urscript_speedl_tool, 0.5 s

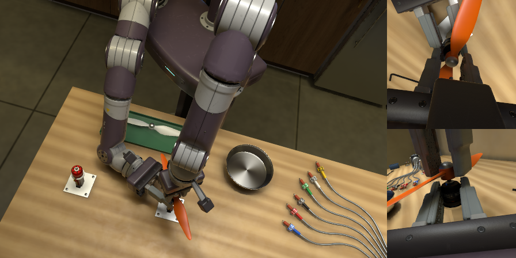R 104 859 313, 79 -12 -60, -61 0 -79, 28. L 104 822 312, 0 100 0, 91 0 41, 32. Base. Camera 1795, 15 84 52, 98 -18 0

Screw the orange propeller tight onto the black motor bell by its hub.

speedl(in_tool([0.000, 0.000, 0.000, 0.00, 0.00, 0.00]), a=5) # right
rq_move(207) # right
speedl(in_tool([0.002, 0.002, -0.025, 0.00, 0.00, -0.67]), a=5) # left
rq_move(168) # left
set_base([0.000, 0.000, 0.000])
